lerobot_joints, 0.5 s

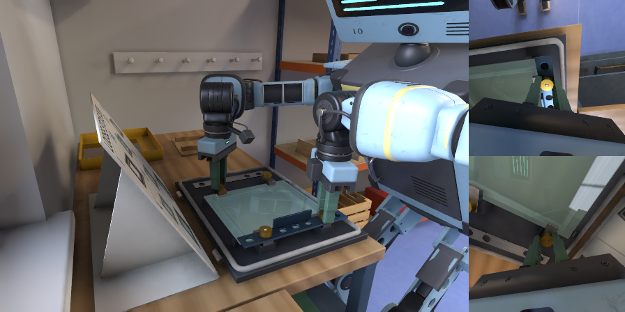R joints 118 31 -79 92 -94 98 110, 558 -151 55, 0 0 -100, 77 64 0, 22. L joints 131 28 -94 118 96 -87 -111, 419 78 58, 0 0 -100, 36 93 0, 23. Torso joints 308. Base. Camera 812 467 372, -41 -84 -35, -90 43 1
{"right_j1.pos": 118.2, "right_j2.pos": 31.1, "right_j3.pos": -79.0, "right_j4.pos": 91.6, "right_j5.pos": -94.0, "right_j6.pos": 98.4, "right_j7.pos": 110.3, "right_grip.pos": 20, "left_j1.pos": 131.0, "left_j2.pos": 28.4, "left_j3.pos": -93.6, "left_j4.pos": 118.1, "left_j5.pos": 95.6, "left_j6.pos": -87.1, "left_j7.pos": -111.5, "left_grip.pos": 21, "t1.pos": 307.8, "forward.pos": 0.0, "left.pos": 0.0, "turn_left.pos": 0.0}

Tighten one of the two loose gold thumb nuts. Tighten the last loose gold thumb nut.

{"right_j1.pos": 117.2, "right_j2.pos": 30.9, "right_j3.pos": -78.6, "right_j4.pos": 91.1, "right_j5.pos": -94.8, "right_j6.pos": 98.4, "right_j7.pos": 134.6, "right_grip.pos": 0, "left_j1.pos": 129.8, "left_j2.pos": 28.5, "left_j3.pos": -93.4, "left_j4.pos": 118.2, "left_j5.pos": 94.5, "left_j6.pos": -87.4, "left_j7.pos": -136.1, "left_grip.pos": 0, "t1.pos": 311.5, "forward.pos": 0.0, "left.pos": 0.1, "turn_left.pos": 0.0}
